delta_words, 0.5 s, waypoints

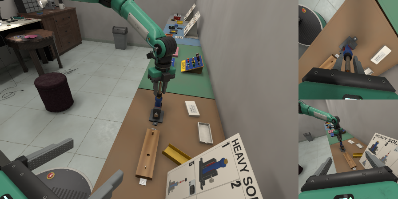R -90 248 144, 51 30 81, 85 -5 -52, 110. L 70 407 592, 0 100 0, 90 0 43, 33. Camera 564, 3 61 79, 100 -5 0

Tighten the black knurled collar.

R right 0 tipaway 0 L right 0 cw 7 close 11
